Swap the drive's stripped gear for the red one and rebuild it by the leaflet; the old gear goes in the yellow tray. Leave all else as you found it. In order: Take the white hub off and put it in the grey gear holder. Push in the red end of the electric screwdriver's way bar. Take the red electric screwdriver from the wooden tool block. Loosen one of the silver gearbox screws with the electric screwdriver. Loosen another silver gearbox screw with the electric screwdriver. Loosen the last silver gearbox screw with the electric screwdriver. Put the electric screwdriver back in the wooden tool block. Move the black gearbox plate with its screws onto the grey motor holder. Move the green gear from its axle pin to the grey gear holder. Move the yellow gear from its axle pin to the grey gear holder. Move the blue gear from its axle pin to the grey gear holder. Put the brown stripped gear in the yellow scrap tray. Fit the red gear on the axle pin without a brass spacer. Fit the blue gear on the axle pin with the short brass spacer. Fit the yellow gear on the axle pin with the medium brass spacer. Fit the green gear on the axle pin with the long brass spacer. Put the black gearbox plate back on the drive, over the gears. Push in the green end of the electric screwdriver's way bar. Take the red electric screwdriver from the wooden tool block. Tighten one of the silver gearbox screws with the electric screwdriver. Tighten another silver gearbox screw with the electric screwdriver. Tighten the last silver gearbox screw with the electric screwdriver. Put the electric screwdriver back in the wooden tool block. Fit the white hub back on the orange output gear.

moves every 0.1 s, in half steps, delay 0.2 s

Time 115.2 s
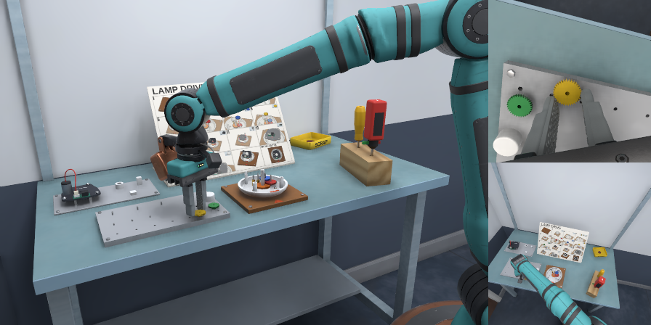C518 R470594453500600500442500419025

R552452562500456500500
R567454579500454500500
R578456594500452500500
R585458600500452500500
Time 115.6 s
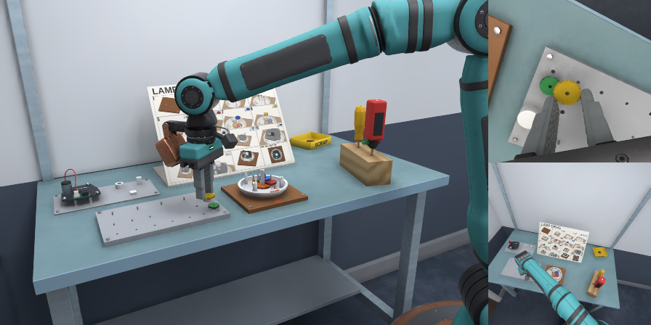C518 R477586462500600500463500407025

R588462604500452500500
R586470603502454500500
R583478598502454500500
R573488587502452500500
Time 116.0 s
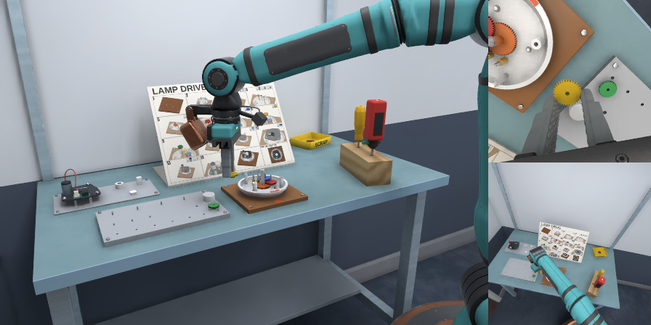C518 R491580479500600499490499400025

R560498572502452500500
R546512554502456500500
R528522533502464498500
R517522517500476498500
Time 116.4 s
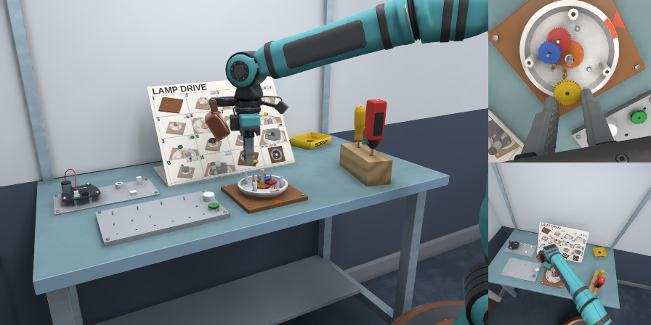C518 R502580492499600500518500402025

hold
R504506501
hold
hold
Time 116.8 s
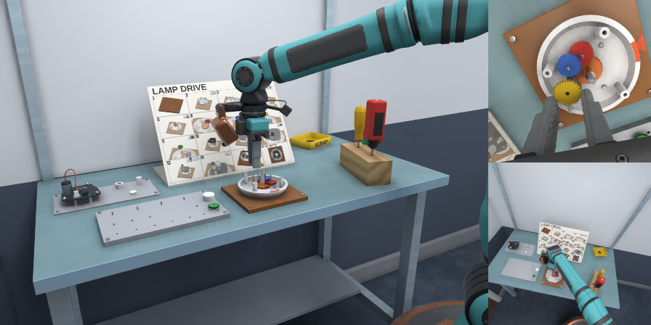C518 R504583494500600500528500404025

hold
R499504498
R497512495
R499518496
R501520496
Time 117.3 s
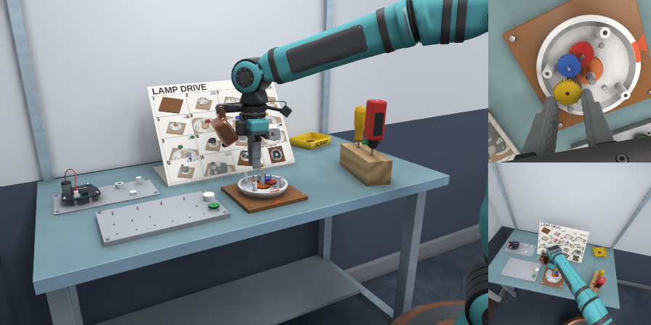C518 R504584494500600500528500404025

R502516499499498502500
R501512498
hold
hold
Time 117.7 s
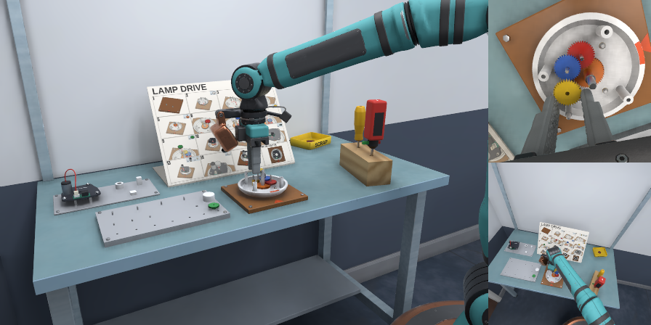C518 R504587494500600500528500404025

hold
hold
R502508499
R502516499
R502522499
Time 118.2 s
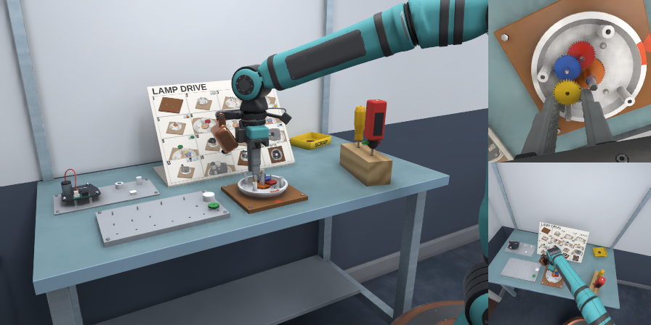C518 R504587493500600500529500404025

R502516501
R500510500
hold
R501500498
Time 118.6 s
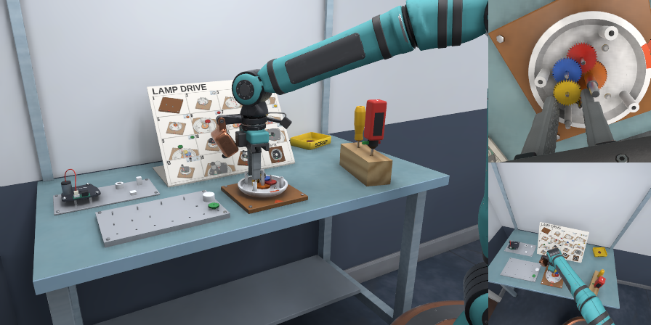C518 R504591493500600500529500404025

hold
hold
R502500499500500500510
R502500499500500500505
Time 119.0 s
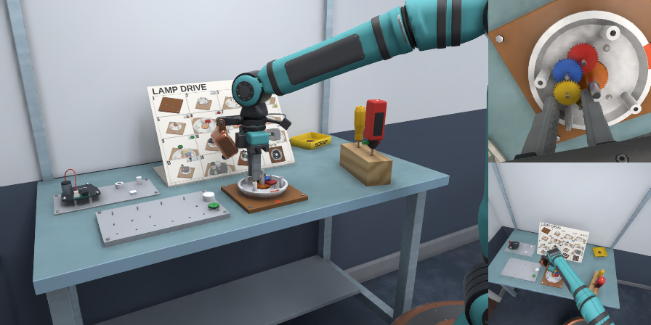C518 R504591494500600500529500404025

hold
hold
R501482498
R501458498
